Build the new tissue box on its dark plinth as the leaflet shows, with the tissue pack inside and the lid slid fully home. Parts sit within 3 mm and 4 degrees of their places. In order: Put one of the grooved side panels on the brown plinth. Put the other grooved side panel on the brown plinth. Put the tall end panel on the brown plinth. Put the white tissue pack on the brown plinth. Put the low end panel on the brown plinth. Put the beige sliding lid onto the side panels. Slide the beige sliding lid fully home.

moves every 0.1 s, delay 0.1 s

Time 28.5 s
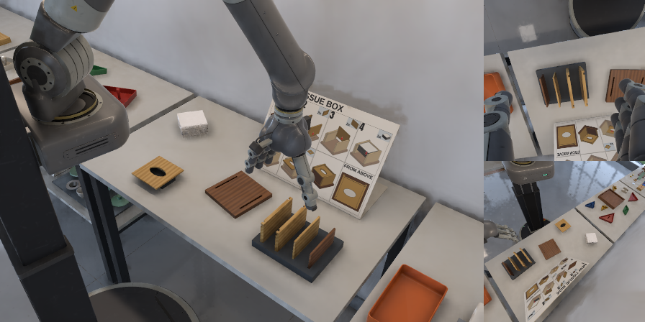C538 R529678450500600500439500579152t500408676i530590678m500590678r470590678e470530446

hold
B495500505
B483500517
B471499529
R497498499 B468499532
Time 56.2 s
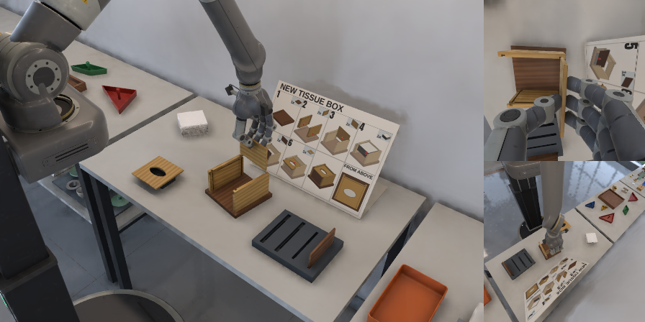C538 R513703525506600504577492564000t500486675i530509677m500509678r470509677e459551506

hold
R500503500
R500505499
R500506499
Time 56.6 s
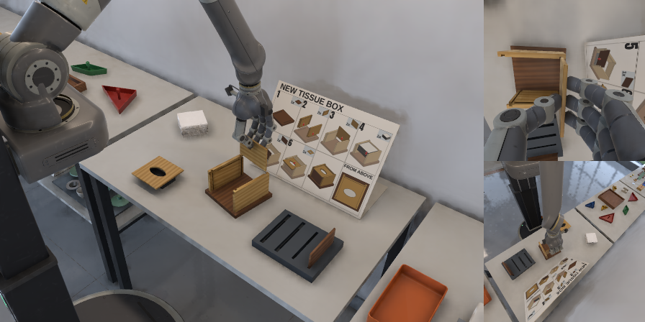C538 R513704525506600505577492564000t500486675i530509677m500509678r470509677e459551505

R500505500
R500504501
R500504500
R500503500
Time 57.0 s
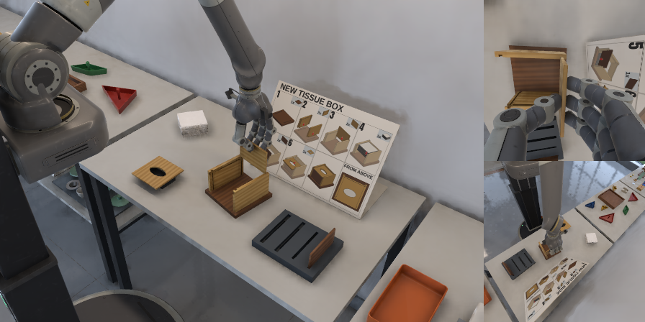C538 R513706525506600505577492564000t500486675i530509677m500509678r470509678e460553506

Rt500527486r500485493
hold
hold
R499508500
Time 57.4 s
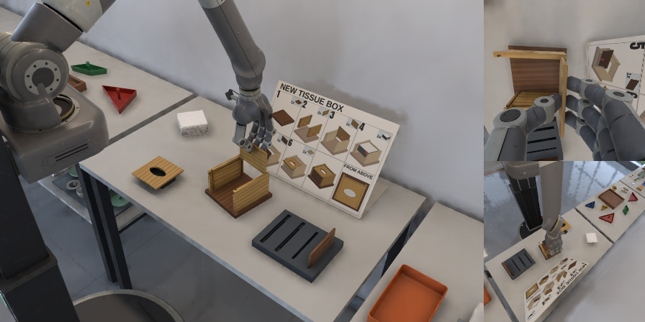C538 R513707525506600505577492564000t500486675i530509677m500509678r470509677e461553506

R499517499500500499500
R500524499e508517505
R500527500e511521505
R500528500e513522503
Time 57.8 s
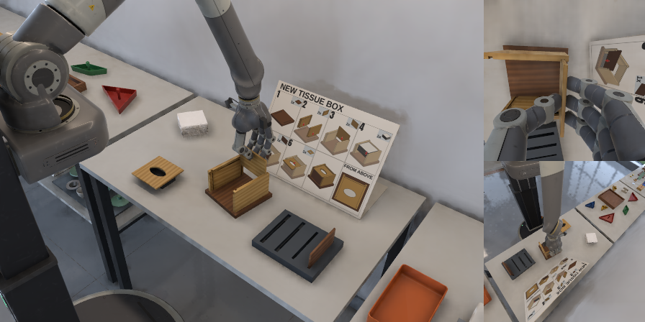C538 R513715525507600505577492564000t500486675i530509677m500509678r470509677e463558507

R500527500e512521502
R500520500e509516501
R499512500e506509500
Re503504500
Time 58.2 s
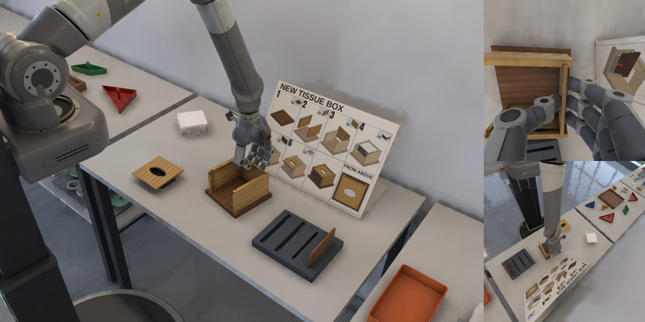C538 R513725525507600505577492564000t500486675i530509677m500509678r470509677e468567509

R500501499
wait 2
Rt500514494i500492497m500492497r500492497
R500500500t500501500i500499500m500499500r500499500
R500499500t500498500i500501500m500501500r500501500
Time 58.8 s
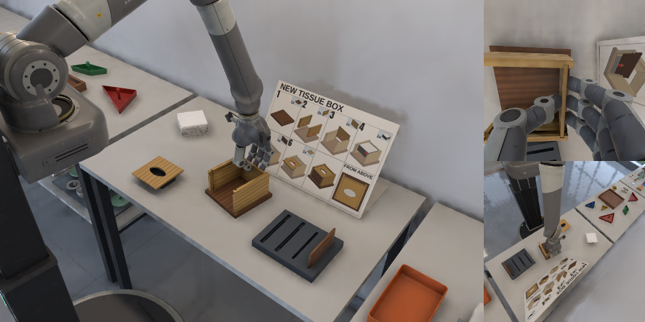C538 R513726525507600505577491564000t500486675i530509677m500509678r470509678e469567508

R500497500t500497500i500503500m500503500r500503500
R500487500t500497499i500504499m500504499r500504499
R499476500t500492500i500511500m500511500r500510500
R496472505t500484500i500518500m500518500r500518500
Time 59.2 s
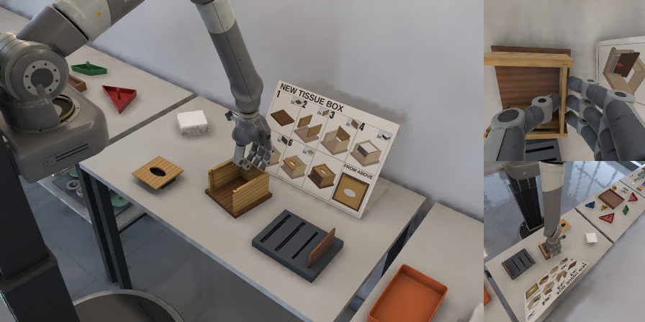C538 R513723525507600505577491564006t500483675i530512678m500512678r470512678e467565508

R493475511500502501500t500477501i500524501m500524501r500521501
R486484522499504501500t500472500i500527500m500527500r500523500
R479494533499504501500t500470500i500527500m500526500r500526500
R472499543499506501500t500470500i500529500m500529500r500530500
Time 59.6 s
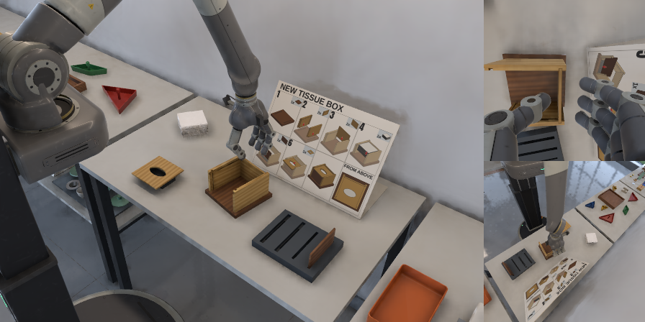C538 R510713530507600505579492561049t500463676i530535678m500535678r470533678e460558511

R468500550499507501500t500476500i500524500m500524500r500527500
R466500553499507501500
R465500553499507502500
R466501553499508502500e458516529
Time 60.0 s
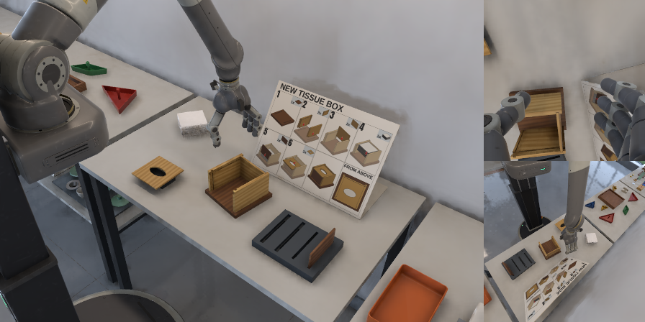C538 R496713551506600503584494553107t500434676i530564678m500564679r470564679e444561525

R466501552499508501500
R465500553500507501500i500501500
R466499553500507501500
R467500552500507501500
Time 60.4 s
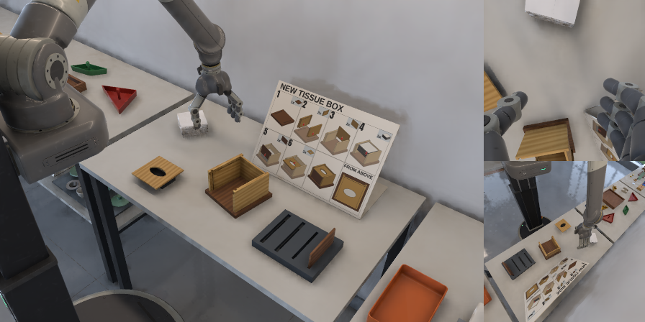C538 R481713575503600501590497543112t500431676i530566678m500566678r470566678e427568536

R466501552500507501500
R467503550500507502500
R471508545500506502500
R477522536500505501500
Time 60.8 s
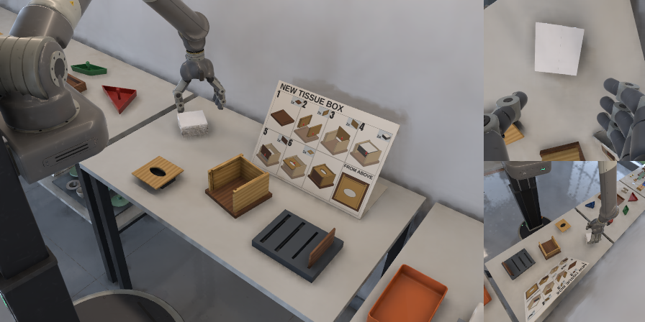C538 R468713595502600500594499533112t500431676i530567678m500566678r470566678e415579543

R484534526501504500500
R491534514
R498526504
R501514500
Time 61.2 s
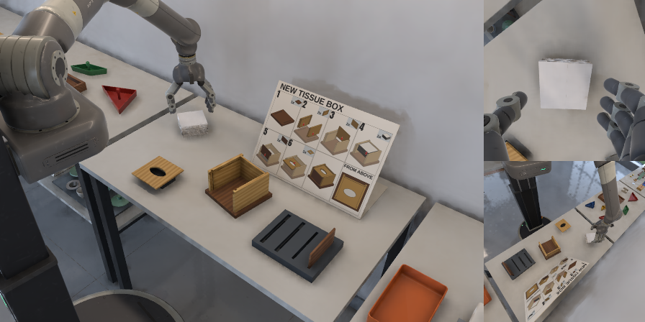C538 R458725610500600499597500526112t500431676i530567678m500566678r470566678e413595547

hold
hold
hold
hold
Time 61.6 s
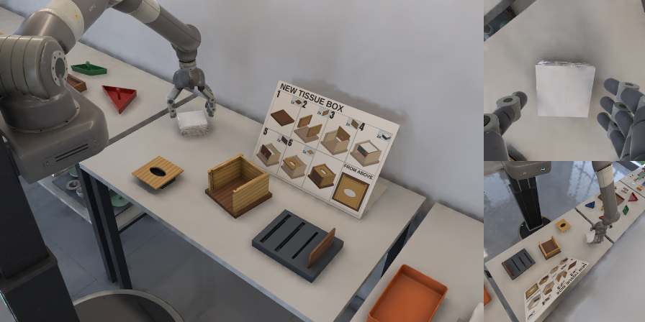C538 R458729610500600500596500526112t500431676i530567678m500566678r470566678e414598547

R501506499500500501500
R501513499
R501519498
R500519500e500518501
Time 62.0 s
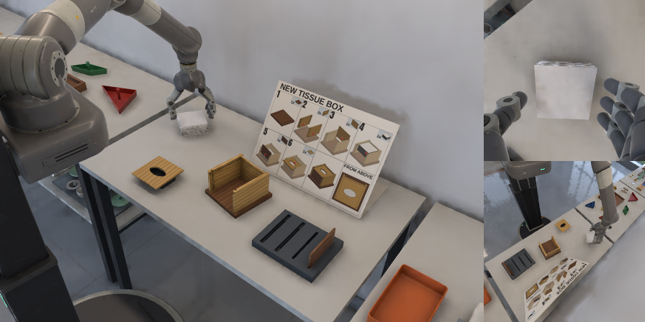C538 R458732609499600500596501526112t500431676i530567678m500566678r470566678e415600547

R500519499
R500515500
R500509500
hold
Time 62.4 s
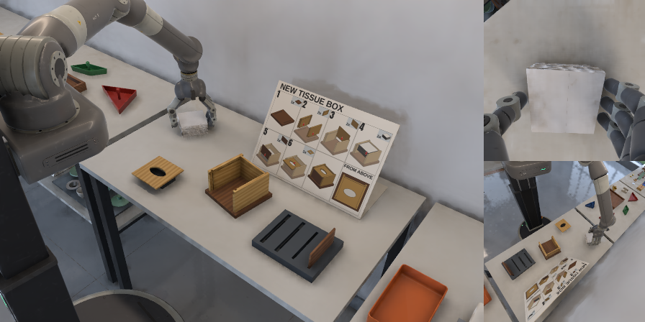C538 R458739609500600499596501526112t500431676i530567678m500566678r470566678e415608547

hold
R500499500
Rt500505500i500496500m500497500r500496500
Rt500511500i500489500m500489500r500489500
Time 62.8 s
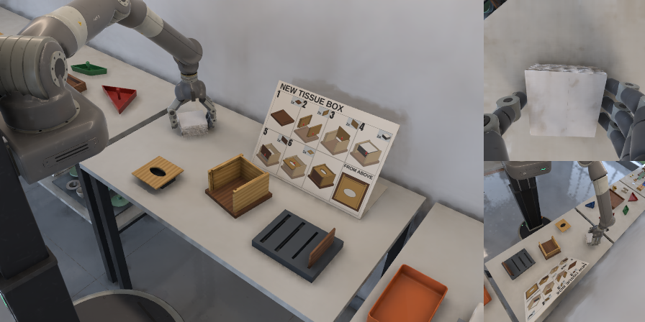C538 R458741609500600500596500526112t500431676i530567678m500566678r470566678e415608547

Rt500508500i500497500m500497500r500497500
Rt500501500i500498500m500499500r500498500
Rt500496500i500499500m500500499r500499500
Rt500509500i500492500m500492500r500492500
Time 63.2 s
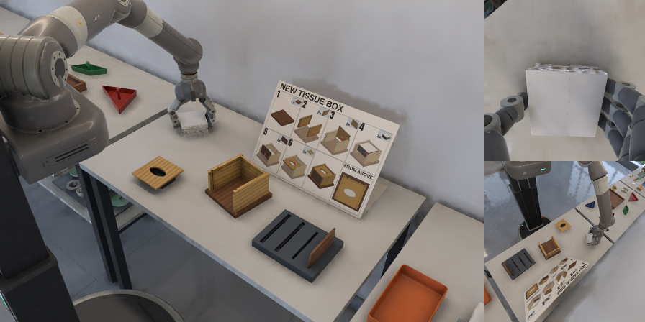C538 R458741609500600500596500526101t500437676i530561678m500562678r470561678e416608547

Rt500524499i500485500m500485500r500485500
Rt500503499i500498500m500497500r500498500
Rt500507500i500496500m500496500r500496500
Rt500518499i500490500m500490500r500490500
Rt500531496i500484499m500484499r500484499
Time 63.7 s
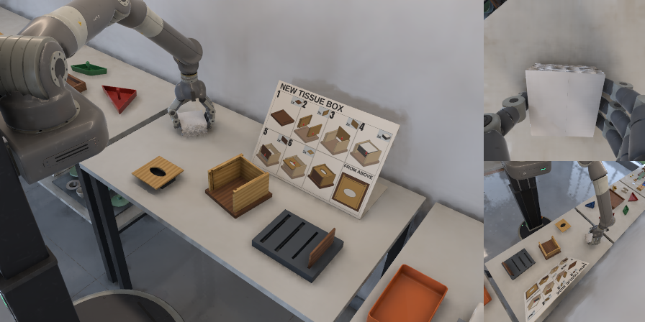C538 R458741609500600500596500526093t500440676i530557678m500556678r470556678e416608547

Rt500529497
R500498500t500526497i500485499m500484499r500485499
R500490500t500518498i500489499m500489499r500489499
R500482500t500509500i500494500m500493500r500493500
